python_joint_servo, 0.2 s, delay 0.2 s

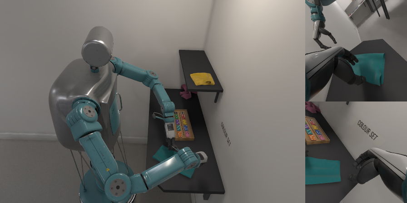R joints 51 47 -42 90 69 -60 1, 566 -246 144, -3 18 -98, 88 46 5, 30, tips 15 24 125, 21 69 125, 4 69 125. L joints 68 20 -86 90 69 -41 -9, 449 -62 70, 2 -10 -99, -23 97 -11, 53, tips 15 -13 125, 21 -81 126, 4 -81 125. Torso joints 318. Base. Camera 345 -793 961, 0 79 -61, 100 2 3
right.servo_j([0.891, 0.818, -0.730, 1.572, 1.211, -1.046, 0.024])
right.gripper.move(0.030)
right.move_thumb(0.015, 0.024, 0.125)
right.move_index(0.021, 0.069, 0.125)
right.move_middle(0.004, 0.069, 0.125)
left.servo_j([1.186, 0.341, -1.510, 1.565, 1.205, -0.715, -0.149])
left.gripper.move(0.053)
left.move_thumb(0.015, -0.013, 0.125)
left.move_index(0.021, -0.081, 0.126)
left.move_middle(0.004, -0.081, 0.125)
torso.move(0.318)
base.move(0.000, 0.000, 0.000)

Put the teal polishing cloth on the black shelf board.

right.servo_j([0.720, 0.998, -0.607, 1.732, 1.260, -0.910, 0.177])
right.move_middle(0.004, 0.070, 0.125)
left.servo_j([1.141, 0.245, -1.471, 1.549, 0.850, -0.828, 0.313])
